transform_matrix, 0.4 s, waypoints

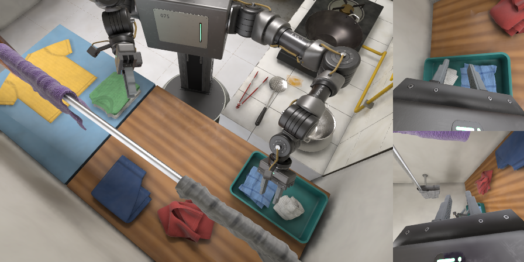R 531 -42 1168, 86 39 -32, -15 -42 -90, 34. L 691 438 922, 65 4 -76, -50 -73 -47, 45. Base. Camera 841 224 1751, -37 -9 -93, -22 98 -1
right matrix: 0.486 -0.147 0.862 0.531 -0.819 -0.421 0.390 -0.042 0.305 -0.895 -0.325 1.168; gripper: 0.034
left matrix: 0.573 -0.497 0.651 0.691 -0.682 -0.730 0.043 0.438 0.454 -0.469 -0.757 0.922; gripper: 0.045
base: 0.000 0.000 0.000

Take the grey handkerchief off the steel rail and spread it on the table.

right matrix: 0.451 -0.017 0.892 0.554 -0.759 -0.534 0.374 -0.013 0.470 -0.846 -0.254 1.173
left matrix: 0.580 -0.163 0.798 0.701 -0.332 -0.942 0.049 0.428 0.744 -0.293 -0.600 0.957
